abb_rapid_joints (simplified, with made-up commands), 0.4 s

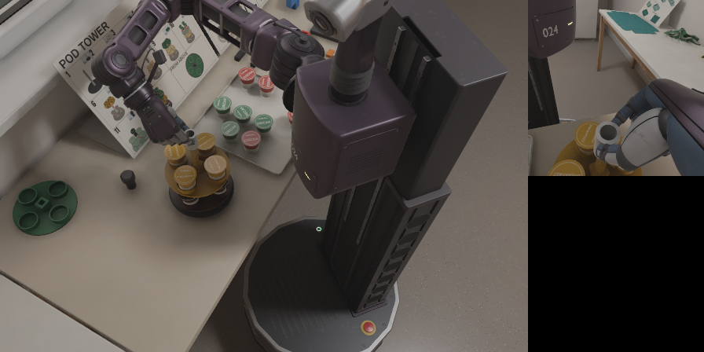R joints 102 67 -100 116 140 -80 -37, 308 -166 221, -50 -2 -87, -2 100 -1, 12, tips 13 22 104, 13 55 105, 6 37 53, -8 34 48, -18 34 44. Torso joints 595. Base. Camera 381 470 999, -20 -52 -83, -93 36 0
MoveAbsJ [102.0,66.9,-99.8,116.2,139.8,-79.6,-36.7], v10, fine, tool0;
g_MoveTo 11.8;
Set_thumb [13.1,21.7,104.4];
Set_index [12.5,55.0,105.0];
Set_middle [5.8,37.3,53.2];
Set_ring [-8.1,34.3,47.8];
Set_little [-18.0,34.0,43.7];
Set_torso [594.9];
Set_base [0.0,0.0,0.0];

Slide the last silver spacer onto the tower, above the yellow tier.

MoveAbsJ [100.7,66.9,-100.1,116.3,138.8,-78.6,-37.5], v30, fine, tool0;
g_MoveTo 0.0;
Set_thumb [13.8,38.3,99.5];
Set_index [14.7,39.9,100.2];
Set_ring [-8.1,34.4,47.5];
Set_little [-17.6,33.6,44.1];
Set_base [0.1,-0.1,0.0];
